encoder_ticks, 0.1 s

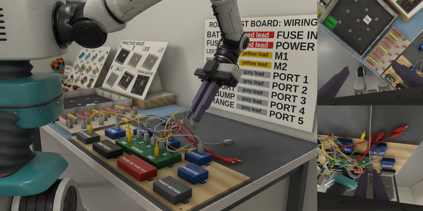R joints 35 124 -76 102 -51 89 -160, 72 -510 133, -40 48 -78, -78 -63 2, 13. L joints 122 1 -95 69 -59 97 -111, 439 -43 330, 0 0 -100, 0 -100 0, 128. Torso joints 336. Base. Camera -709 -447 364, 97 4 -25, 4 -100 0
2446,3456,1186,3211,1473,3064,233,13,3431,2060,971,2834,1376,3157,783,128,336,0,0,2048

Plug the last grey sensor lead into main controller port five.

2440,3451,1153,3253,1480,3061,226,0,3431,2060,971,2834,1376,3157,783,128,336,0,0,2048
